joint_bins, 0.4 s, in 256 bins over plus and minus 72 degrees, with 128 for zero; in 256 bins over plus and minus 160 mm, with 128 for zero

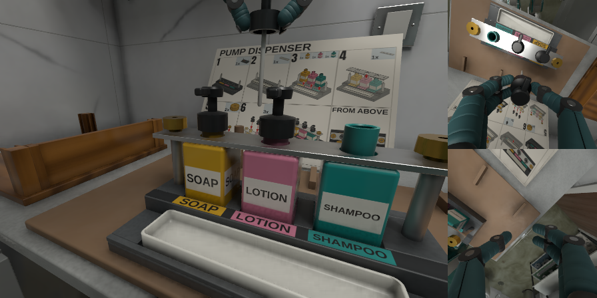R joints 110 80 -83 102 110 -92 111, 456 -288 186, 1 0 -100, 41 -91 0, 33, tips 0 -26 145, 12 24 146, -12 24 147. L joints 147 32 -118 78 -34 75 141, 453 -19 238, 0 0 -100, 5 100 0, 25, tips 0 21 145, 12 -21 146, -12 -21 146. Torso joints 471. Base. Head 4 17. Camera 201 6 167, 95 6 -30, 6 -100 0

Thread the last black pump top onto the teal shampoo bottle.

128 128 128 128 128 128 128 67 128 128 128 128 128 128 128 128 128 138 119 135 136 134 123 144 20 128 128 128 128 128 128 128 128 128 128 128 128 128 128 128
